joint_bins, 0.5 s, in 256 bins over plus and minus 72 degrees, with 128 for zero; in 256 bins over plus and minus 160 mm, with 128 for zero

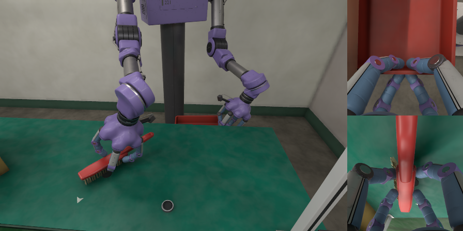R joints 51 8 36 25 -120 53, 681 -455 814, -22 -34 -91, 93 -35 -9, 50, tips 0 -33 178, 38 0 178, 0 36 178, -34 -1 178. L joints 19 -8 68 54 -116 66, 548 72 685, -14 -39 -91, -90 -34 29, 11, tips 0 17 178, 16 0 178, -2 -14 177, -14 -2 177. Camera 1192 -414 1301, -78 27 -57, 33 94 -2

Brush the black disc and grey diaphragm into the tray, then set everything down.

139 122 109 106 156 90 46 128 128 128 128 128 128 128 128 128 128 128 128 128 128 128 128 128 128 1 128 128 128 128 128 128 128 128 128 128 128 128
